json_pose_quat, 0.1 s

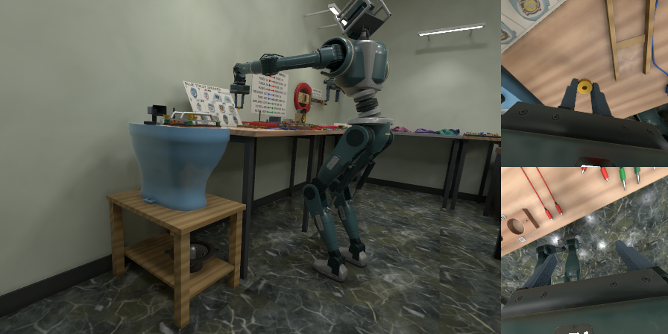R 347 -297 1023, -1 0 -100, 0 -100 0, 110. L 531 409 925, 0 0 -100, -53 -85 0, 25. Base. Camera -651 1374 846, 73 -66 -18, -67 -74 5
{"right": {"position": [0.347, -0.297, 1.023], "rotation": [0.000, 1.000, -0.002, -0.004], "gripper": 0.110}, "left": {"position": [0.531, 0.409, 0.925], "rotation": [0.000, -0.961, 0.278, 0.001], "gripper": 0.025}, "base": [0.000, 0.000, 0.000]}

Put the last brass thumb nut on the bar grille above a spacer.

{"right": {"rotation": [0.000, 1.000, -0.001, -0.004]}, "left": {"position": [0.530, 0.411, 0.928], "rotation": [0.000, -0.961, 0.276, 0.001], "gripper": 0.009}}
